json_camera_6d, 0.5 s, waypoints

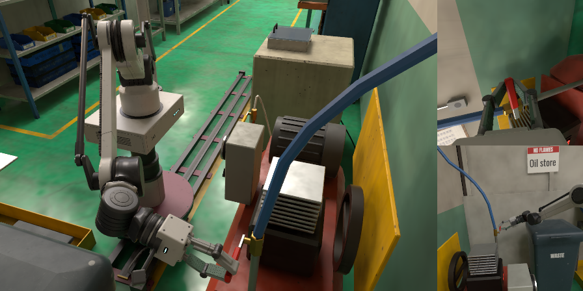R 21 243 621, 89 45 -5, -34 74 58, 19. Base. Camera 1518, 0 -82 -58
{"arm": {"position": [0.021, 0.243, 0.621], "rotation": [-0.301, 0.494, -0.816, -0.344, 0.742, 0.576], "gripper": 0.019}, "base": [0.000, 0.000, 0.000]}

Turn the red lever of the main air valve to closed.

{"arm": {"position": [0.020, 0.263, 0.629], "rotation": [-0.349, 0.616, -0.706, -0.327, 0.626, 0.708], "gripper": 0.009}, "base": [0.000, 0.000, 0.000]}
